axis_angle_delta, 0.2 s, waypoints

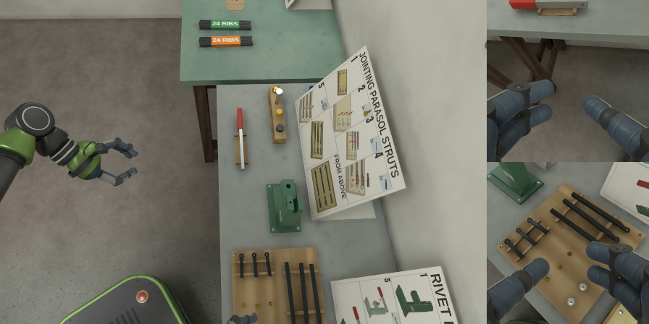R 443 -173 187, 65 16 -74, 24 -97 0, 32, tips 0 -25 145, 12 24 147, -12 24 147. L 389 323 168, 70 -13 -71, -40 -89 -23, 25, tips 0 22 145, 12 -21 146, -12 -21 146. Base. Camera 407 -111 927, 27 33 -91, 82 -57 4

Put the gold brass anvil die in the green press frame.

right position: 0.0 0.0 0.0; gripper: 3.2; thumb: 0.0 0.0 0.0; index: 0.0 0.0 0.0; middle: 0.0 0.0 0.0
left position: 0.0 0.0 0.0; rotation: -0.78 0.58 -0.22 0.1; gripper: 2.6; thumb: 0.0 0.0 0.0; index: 0.0 0.0 0.0; middle: 0.0 0.0 0.0
base: 1.1 3.9 -3.1
